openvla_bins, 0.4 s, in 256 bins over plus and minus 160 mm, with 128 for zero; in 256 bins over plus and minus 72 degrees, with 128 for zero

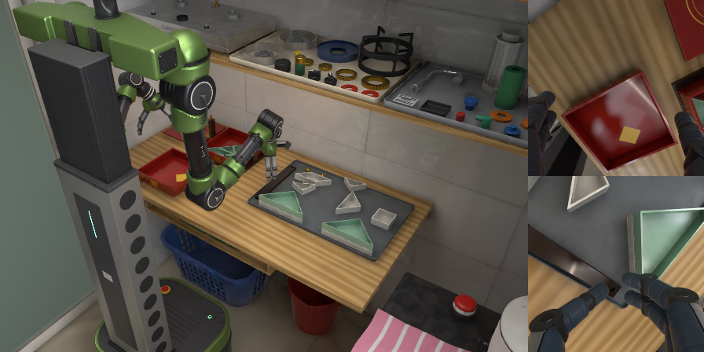R 24 -5 1839, 6 93 35, 15 34 -93, 16, tips 0 -17 146, 12 15 146, -12 16 147. L -439 -200 1987, 1 81 59, 94 -20 26, 126, tips 0 75 145, 12 -74 147, -12 -74 147. Base. Camera 1183, -1 -81 -59

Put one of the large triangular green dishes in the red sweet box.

152 142 110 127 128 128 31 128 128 128 128 128 128 128 128 128 128 128 128 128 128 128 255 128 128 128 128 128 128 128 128 128 128 128 128
